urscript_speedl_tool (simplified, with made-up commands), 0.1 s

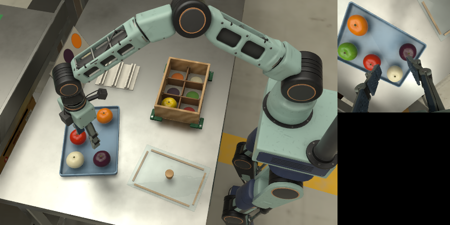R -257 1051 604, 1 100 -1, 71 -2 -70, 64. Base. Camera 1174, 0 84 55, 100 0 0

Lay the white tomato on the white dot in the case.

speedl(in_tool([-0.179, -0.037, 0.069, 0.00, -0.01, -0.16]), a=5)
rq_move(136)
set_base([0.000, 0.000, 0.00])
